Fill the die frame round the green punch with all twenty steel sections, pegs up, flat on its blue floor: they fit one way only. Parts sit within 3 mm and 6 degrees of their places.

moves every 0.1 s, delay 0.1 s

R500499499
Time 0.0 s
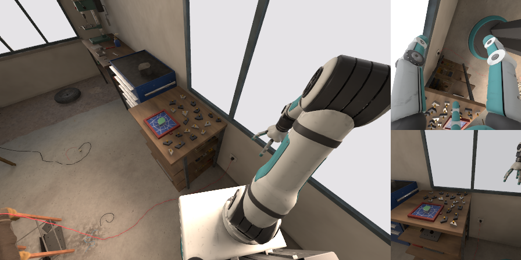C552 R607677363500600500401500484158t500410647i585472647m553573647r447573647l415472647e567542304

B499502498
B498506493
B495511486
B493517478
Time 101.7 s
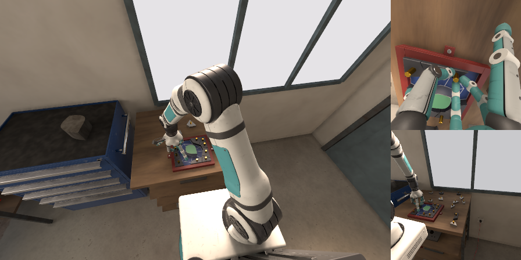C552 R472691367501600499548500588016t500484646i605466637m509513646r491513646l398467638e512551314

R501497500i504499496l496499497
R501491500i504499496l496499497
R501484503l496499497
R502480509500499500500i507498494l496499496
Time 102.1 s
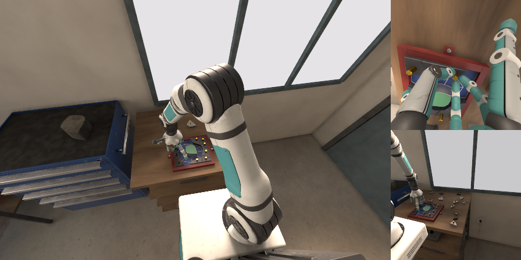C552 R472689367501600499548500588016t500484646i608465634m509513646r491512646l394466635e513550314

R502481520501497500500l496499496
R502488534501494500500i504499496
R502496545501492499500i502499498l497499497
R502499553502491499500i502499498r500501500
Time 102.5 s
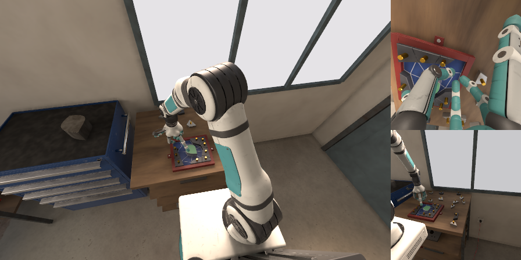C552 R473683379501600500543499590016t500484646i611464631m509513646r491512646l393466635e514550315

R502499557503490499500
R503498558504490499500i501500499
R503499558504490500500
R503499558503490500500
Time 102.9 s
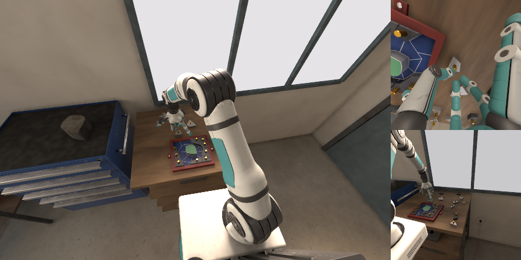C552 R473683404502600504529495596016t500484646i613464629m509513646r491513646l394466636e513560326

R503499558503490500500
R503499558503490500500
R503499556504490500500
R503499551504491500500
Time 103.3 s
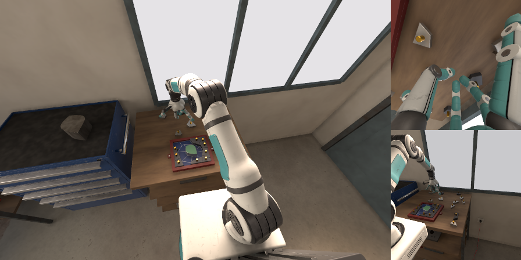C552 R474683429501600507514492599016t500484646i613464629m509513646r491513646l394466636e512575339

R502499546503492500500
R502500538503494500500
R501502528502495500500
R501503516502497500500
